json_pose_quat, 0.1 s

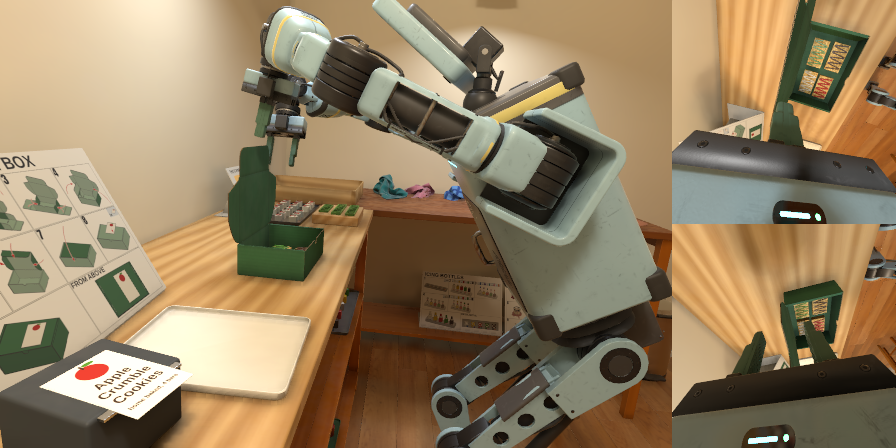R 610 -163 231, 4 33 -94, -100 3 -3, 54. L 599 44 309, 23 -1 -97, -97 0 -23, 0. Base. Camera 287 994 326, 13 -97 -22, -99 -15 5
{"right": {"position": [0.610, -0.163, 0.231], "rotation": [0.130, -0.689, 0.705, 0.107], "gripper": 0.054}, "left": {"position": [0.599, 0.044, 0.309], "rotation": [0.079, -0.702, 0.703, -0.083], "gripper": 0.000}, "base": [0.000, 0.000, 0.000]}

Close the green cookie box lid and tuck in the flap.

{"left": {"position": [0.622, 0.034, 0.304], "rotation": [0.084, -0.696, 0.708, -0.085]}}
